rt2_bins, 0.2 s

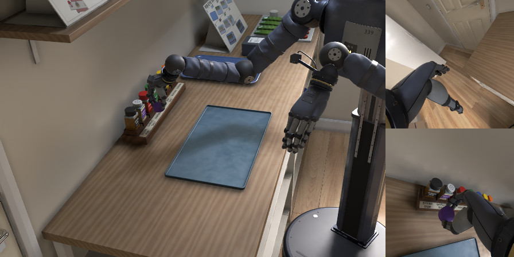R 500 -602 1020, 0 1 -100, 0 -100 -1, 37, tips 15 22 124, 24 74 125, 6 73 125, -10 42 56, -22 42 51. L 565 84 1205, 0 0 -100, -100 0 0, 96, tips 15 12 123, 21 -106 124, 4 -106 125, -13 -107 122, -28 -104 102. Base. Camera 1422 618 1882, -56 -63 -54, -71 70 -7

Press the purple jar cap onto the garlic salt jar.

0 132 94 138 129 129 122 198 129 134 124 128 125 127 128 126 127 128 129 128 128 128 128 128 128 128 128 128 128 0 128 128 128 128 128 128 128 128 128 128 128 128 128 128 128 128 128 128
